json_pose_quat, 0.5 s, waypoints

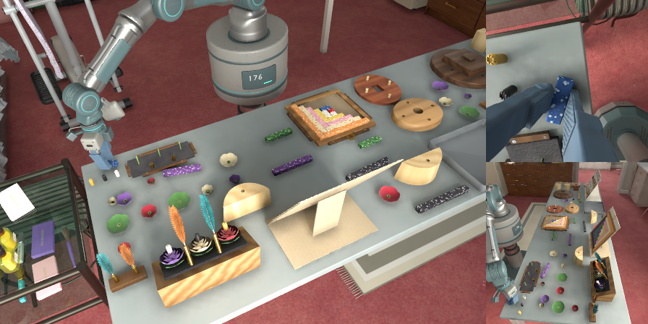R 460 -633 14, 0 -1 -100, -95 31 -1, 19. Base. Camera 1384 -395 860, -67 15 -73, 27 96 -5
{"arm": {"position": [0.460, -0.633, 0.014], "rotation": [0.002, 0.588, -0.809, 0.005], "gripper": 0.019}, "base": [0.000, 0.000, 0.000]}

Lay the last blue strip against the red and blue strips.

{"arm": {"position": [0.459, -0.623, 0.033], "rotation": [0.000, 0.587, -0.810, 0.003], "gripper": 0.013}}
